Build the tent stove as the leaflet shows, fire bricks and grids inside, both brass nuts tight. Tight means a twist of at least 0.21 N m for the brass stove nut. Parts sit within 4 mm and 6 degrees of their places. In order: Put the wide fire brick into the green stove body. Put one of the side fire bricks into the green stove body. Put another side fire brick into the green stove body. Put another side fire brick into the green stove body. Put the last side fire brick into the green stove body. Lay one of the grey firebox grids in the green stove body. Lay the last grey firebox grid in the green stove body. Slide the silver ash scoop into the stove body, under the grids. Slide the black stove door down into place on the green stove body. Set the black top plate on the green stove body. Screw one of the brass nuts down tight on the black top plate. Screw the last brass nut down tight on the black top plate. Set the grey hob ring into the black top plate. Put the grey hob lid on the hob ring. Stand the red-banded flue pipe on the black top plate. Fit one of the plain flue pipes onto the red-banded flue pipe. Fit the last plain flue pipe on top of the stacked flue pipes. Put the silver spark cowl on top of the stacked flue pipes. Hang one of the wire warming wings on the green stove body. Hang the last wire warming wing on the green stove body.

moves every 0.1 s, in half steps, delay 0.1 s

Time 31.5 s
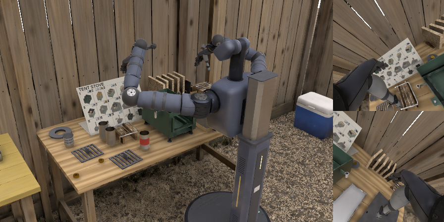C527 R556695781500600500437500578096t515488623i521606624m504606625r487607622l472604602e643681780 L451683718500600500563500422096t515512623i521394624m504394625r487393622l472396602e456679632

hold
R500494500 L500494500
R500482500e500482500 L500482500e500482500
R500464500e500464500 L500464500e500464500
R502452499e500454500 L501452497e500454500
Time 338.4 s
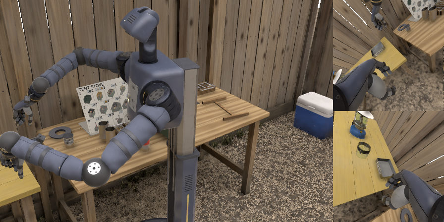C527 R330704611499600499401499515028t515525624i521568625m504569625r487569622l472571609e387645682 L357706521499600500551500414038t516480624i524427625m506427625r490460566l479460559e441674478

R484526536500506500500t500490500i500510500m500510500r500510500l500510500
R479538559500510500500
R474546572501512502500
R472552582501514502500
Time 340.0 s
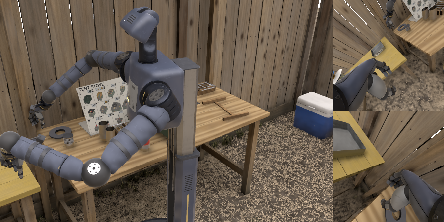C527 R318745679498600501413497549048t515516624i521578625m504578625r487579622l473581609e401653696 L357707521499600500551500414038t516480624i524427625m506427625r490460566l479460559e441674478

R517550592501512502500
R520550590501514502500
R523550591503514501500
R522546585501512502500
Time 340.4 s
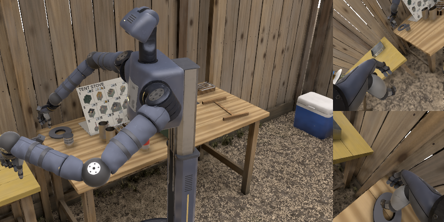C527 R322756699497600503418496557048t515516624i521578625m504578625r487579622l473581609e403656697 L357707521499600500551500414038t516480624i524427625m506427625r490460566l479460559e441674478

R521542576500510500500
R517532559502508499500
R511520541503506501500
R505510520501504502500
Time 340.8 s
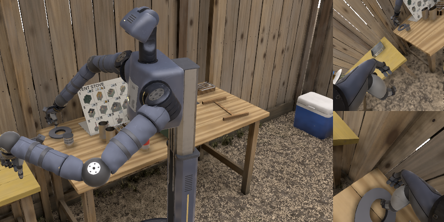C527 R325765714497600503422496563048t515516624i521578625m504578625r487579622l472581609e403661695 L357707521499600500551500414038t516480624i524427625m506427625r490460566l479460559e441674478

hold
hold
hold
hold
R504522503
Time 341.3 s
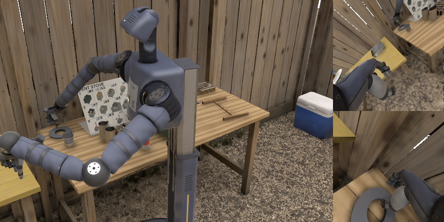C527 R326765716497600503423495564048t515516624i521578625m504578625r487579622l472581609e403662695 L357707521499600500551500414038t516480624i524427625m506427625r490460566l479460559e441674478

R505542506
R504548505
R501538502
R500522500
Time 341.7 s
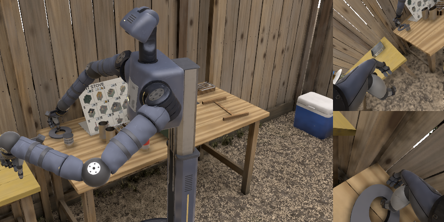C527 R327774717497600503423495564048t515516624i521578625m504578625r487579622l472581609e402668691 L357707521499600500551500414038t516480624i524427625m506427625r490460566l479460559e441674478

hold
hold
hold
Rt500504500i500496500m500496500r500495500l500496500
Rt500505500m500495500
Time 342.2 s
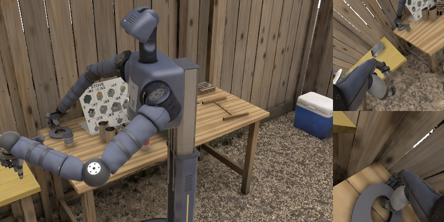C527 R327775717497600503423495564048t515516624i521578625m504578625r487579622l472581609e401670689 L357707521499600500551500414038t516480624i524427625m506427625r490460566l479460559e441674478

Ri500496500r500494500l500496500
Rt500505500i500496500m500495500r500494500l500496500
Ri500496500m500495500r500494500l500496500
Rt500504500i500496500m500495500r500494500l500495500
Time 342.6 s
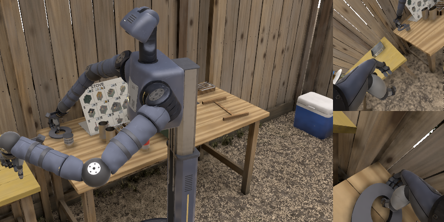C527 R327775717497600503423495564040t515519624i521574625m504573625r487572622l473576609e401670689 L357707521499600500551500414038t516480624i524427625m506427625r490460566l479460559e441674478

Rt500504500i500501500m500501500r500494500l500495500
Rt500505500i500502500r500494500l500495500
Rt500505500r500499499l500495500
Rt500505500l500495500
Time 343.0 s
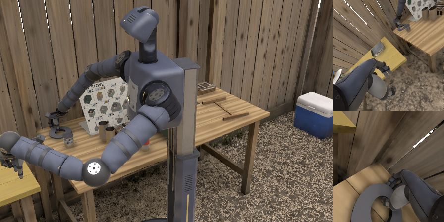C527 R326775717497600503423495564035t515522624i521573625m504572625r487567623l473570609e401670689 L357707521499600500551500414038t516480624i524427625m506427625r490460566l479460559e441674478

Rt500505500l500495500
Rt500505500l500495500
Rt501507499i500497500m500498500r501500500l500505500
Rt502521493i500490498m500494498r501499499
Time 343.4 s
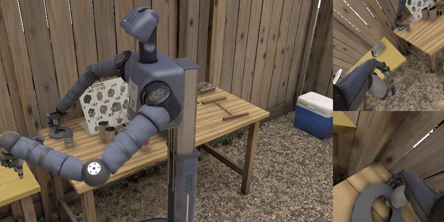C527 R327775717497600503423495564033t515525625i521574625m504573625r487568622l473563609e401670690 L357707521499600500551500414038t516480624i524427625m506427625r490460566l479460559e441674478

Rt504533487i500483496m500490497r501497499
Rt504536484i499481495m500490497r500494498
R498500501501500502500t504536485i499481495m500489497l500499500
R500494500505500506500t504535485l500499500e502492508
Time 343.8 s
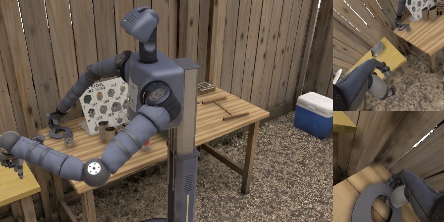C527 R327775717497600503423495564029t515528624i521572625m504572625r488568622l473570609e401670690 L357707521499600500551500414038t516480624i524427625m506427625r490460566l479460559e441674478

R504486498510500513500i500480495
R506474495516502519500
R510464493521502525500
R511460490524500528500
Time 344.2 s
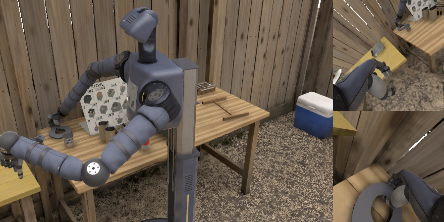C527 R327773717489599510424485563028t515529624i521573625m504572625r487568621l473569609e404668693 L357707521500600499551500414038t516480624i524427625m506427625r490460566l479460559e441674478

R512462488525500530500
R515466484524500531500
R516468483523500529500
R518470482523500529500
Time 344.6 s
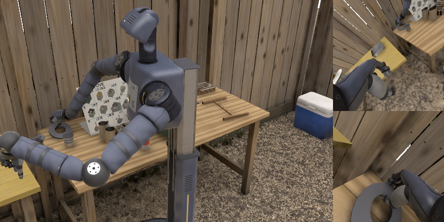C527 R329765715468591527430458558028t516528624i521572625m504571625r487568621l473569609e408667696 L357707521500600500551500414038t516480624i524427625m506427625r490460566l479460559e441674478

R520470482525500530500
R524472480524500528500
R526474481524500528500
R525476479523500529500
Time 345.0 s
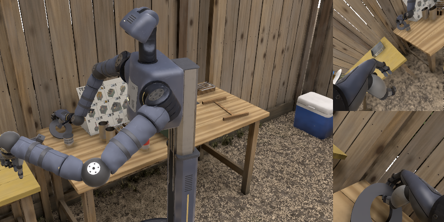C527 R332759712450576542442435548028t516528624i521572625m504571625r487567621l473569609e409671696 L357707521500600500551500414038t516480624i524427625m506427625r490460566l479460559e441674478

R525478479523500529500t502535484e496532478
R527478478525500530500
R527480478525502530500
R529478477524502528500
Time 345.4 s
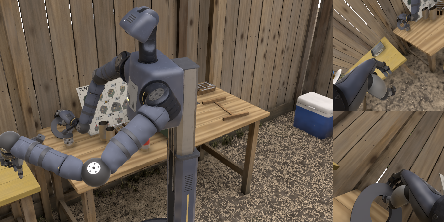C527 R337754708435554553458416535028t515528624i521572625m504571625r487567621l473569609e409678691 L357707521499600499551500414038t516480624i524427625m506427625r490460566l479460559e441674478

R529472477524500528500
R529446477524500528500e513516498
R530420475523500529500t502538484i499484495m501492497r501498500e521496521
R528408456517494523500e525480535
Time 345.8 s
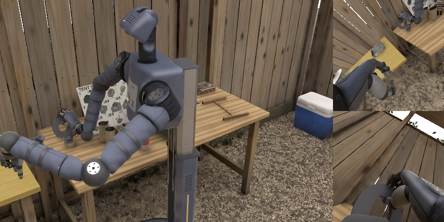C527 R343747703426530561477404519029t515525624i521569625m504569625r487565621l473569609e411685687 L357707521500600499551500414038t516480624i524427625m506427625r490460566l479460559e441674478

R525414435510486513500e522472538
R520428420504478505500e518472533
R515440411502474499500e520478528
R513444405499474498500e523484525
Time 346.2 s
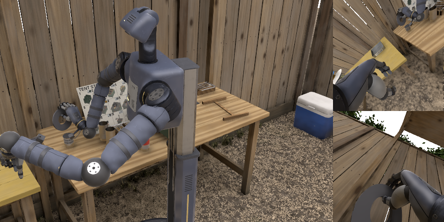C527 R348730691419517556486401509029t514525624i520569625m505569624r488566621l473569609e416680695 L357707521500600499551500414038t516480624i524427625m506427625r490460566l479460559e441674478

R515444405499472498500e523488520
R515444405499472498500e524490517
R515444405501472497500e525494515
R515444405500472496500t505539484i500486496m500493498e517494512
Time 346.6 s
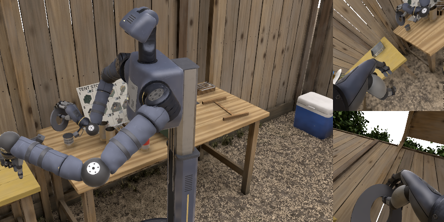C527 R350719670410519539483402507028t514525624i520569625m505569624r488566621l473569609e421677699 L357707521500600500551500414038t516480624i524427625m506427625r490460566l479460559e441674478

R515444405498472496500
R515444405498472496500
R513446405499472498500
R515446405499472498500
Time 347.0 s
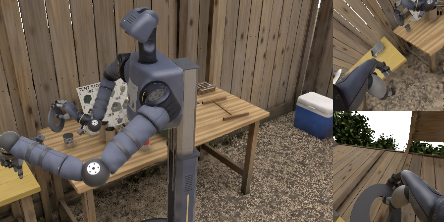C527 R353708649405522521479402504029t515525625i521569625m504569625r488566621l473569609e423676701 L357707521500600500551500414038t516480624i524427625m506427625r490460566l479460559e441674478

R515446405498472496500t504540483r500498500
R515446405498472496500
R513446405498472496500
R513444405498472496500r499500500e480504485
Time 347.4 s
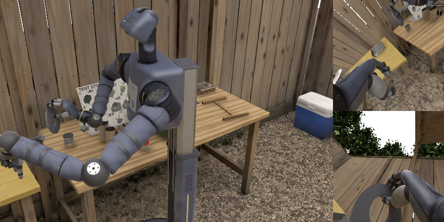C527 R356698629403524502476403500029t515525625i521569625m504569625r488566622l473569609e421676700 L357707521500600500551500414038t516480624i524427625m506427625r490460566l479460559e441674478

R514444407498472496500e476506483
R513448412499474498500
R513454421501476497500
R510462438499480498500
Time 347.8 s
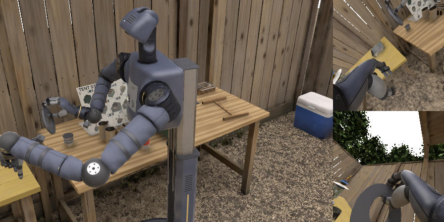C527 R358687608405527483474404496029t515525625i521569625m504569625r487566622l473569609e416679696 L357707521500600500551500414038t516480624i524427625m506427625r490460566l479460559e441675478

R508472456499486498500
R505484478
hold
hold
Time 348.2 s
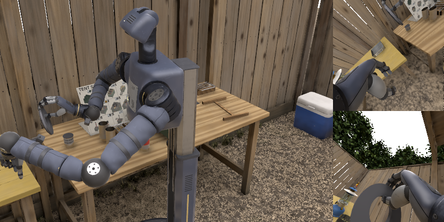C527 R360682598408528473473404493028t515526625i521570625m504569625r487566622l473569609e414681693 L357707521500600500551500414038t516480624i524427625m506427625r490460566l479460559e441674478

R503496501500498500500
hold
hold
hold
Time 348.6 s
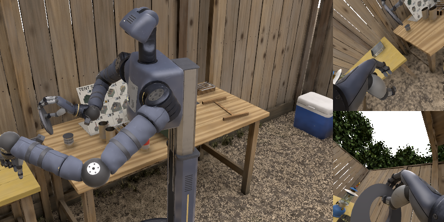C527 R360682598408528472473404493029t515526625i521569625m504569625r487566622l473569609e414681693 L357707521500600500551500414038t516480624i524427625m506427625r490460566l479460559e441674478

hold
R504494500
hold
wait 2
Rt503539483m500493498r501499499 B498500500
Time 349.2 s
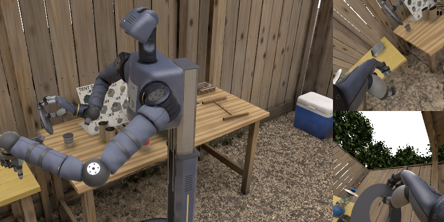C527 R360682598408528472473404493029t515526625i521569625m504569625r487566622l473569609e414681693 L357707521500600500551500414038t516480624i524427625m506427625r490460566l479460559e441674478

B494500500
B487500500
Rr501496499 B479500500
B471500501
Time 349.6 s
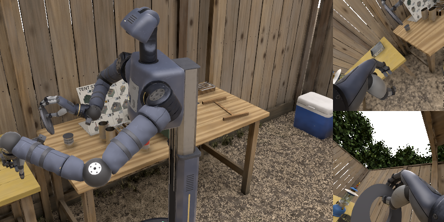C527 R361682599408528473473404493029t514526624i521569625m504569625r487566621l473569609e417681694 L359707521500600500551500414038t516480624i524427625m506427625r490460566l479460559e444674479

B464500501
B458500501
B453500500
B448500500
